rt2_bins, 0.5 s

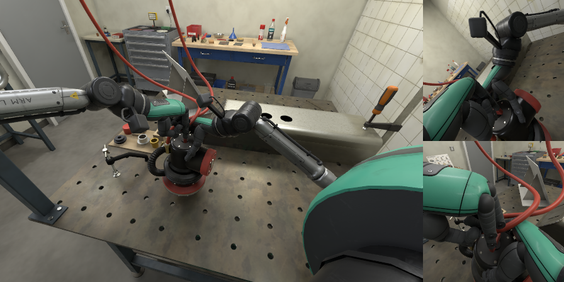R 474 -195 204, 14 63 -77, 97 -24 -2, 77, tips 8 4 124, 21 95 125, 2 98 126, -14 97 121, -27 88 110. L 460 -194 257, 4 -28 -96, -13 95 -28, 0, tips 21 -44 80, 17 -50 125, 6 -41 72, -10 -40 66, -22 -38 60. Base. Head -32 38. Camera 92 -47 564, 64 -42 -64, -53 -85 2

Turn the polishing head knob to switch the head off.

0 128 128 128 128 128 128 89 128 128 128 128 128 128 128 128 128 128 128 128 128 128 128 124 122 153 128 128 128 255 128 128 128 128 128 128 129 126 130 128 128 128 128 128 128 128 128 128 128 128
